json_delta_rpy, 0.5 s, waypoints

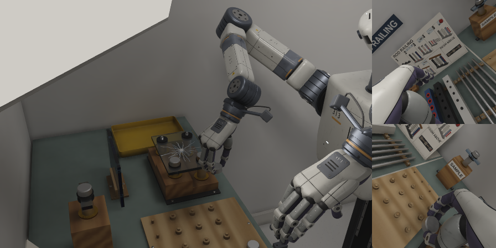R 459 -100 963, 0 0 -100, 93 37 0, 26, tips 15 26 124, 24 66 125, 6 67 126, -10 43 56, -22 42 51. L 460 305 1137, 0 0 -100, -100 0 0, 96, tips 15 12 123, 21 -106 124, 4 -106 125, -13 -107 122, -28 -104 102. Base. Camera 798 692 1596, -26 -83 -50, -96 30 0

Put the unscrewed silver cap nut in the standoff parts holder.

{"right": {"position": {"x": -36.8, "y": 106.3, "z": -48.0}, "rotation": {"roll": 0.3, "pitch": 0.3, "yaw": -13.9}, "grip": 0.11, "thumb": {"thumb_x": 3.0, "thumb_y": 16.0, "thumb_z": -4.0}, "index": {"index_x": -1.5, "index_y": -8.5, "index_z": -2.3}, "middle": {"middle_x": -0.1, "middle_y": -8.7, "middle_z": -2.9}, "ring": {"ring_x": -0.2, "ring_y": -0.6, "ring_z": -0.1}, "little": {"little_x": 0.6, "little_y": -0.8, "little_z": 0.6}}, "left": {"position": {"x": -0.2, "y": 0.3, "z": -0.1}, "rotation": {"roll": -0.1, "pitch": 0.0, "yaw": 0.0}}, "base": {"forward": 0.0, "left": 0.1, "turn_left": 0.0}}
